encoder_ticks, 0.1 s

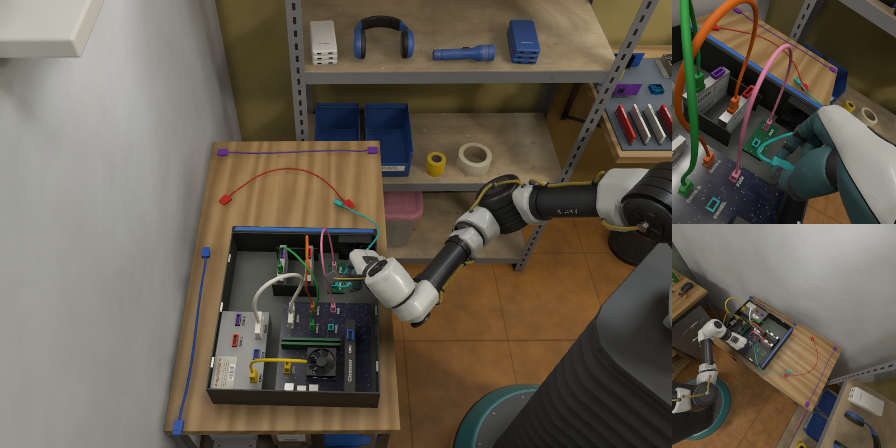R joints -9 46 100 10 -107 135, 291 -577 125, 16 -15 -98, -62 -78 2, 0, tips 15 38 124, 16 60 125, 6 45 64, -10 43 57, -21 42 52. Torso joints 445. Base. Camera 746 -130 1215, -40 -44 -81, -74 68 0
1945,2576,3187,2163,830,3584,0,15,38,124,16,60,125,6,45,64,-10,43,57,-21,42,52,445,0,0,2048

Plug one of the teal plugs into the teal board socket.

2009,2513,3161,2109,847,3626,0,16,50,119,18,48,121,6,45,63,-11,43,57,-21,42,51,445,0,0,2048
